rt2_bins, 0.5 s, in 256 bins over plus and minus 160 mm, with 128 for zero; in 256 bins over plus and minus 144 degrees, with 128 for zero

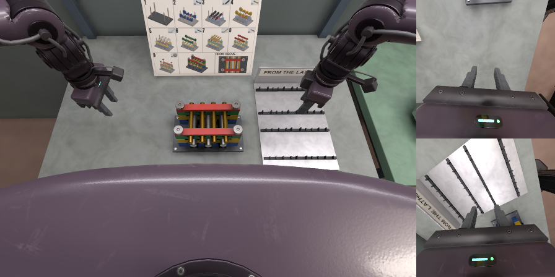R 427 -288 171, 0 0 -100, -92 40 0, 40. L 423 297 168, -1 -1 -100, -99 13 1, 40. Base. Head 0 68. Camera 112 1 675, 37 0 -93, 0 -100 0

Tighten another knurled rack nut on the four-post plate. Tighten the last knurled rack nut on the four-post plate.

0 128 124 128 128 128 129 162 128 128 128 128 128 128 163 128 128 128 128 128
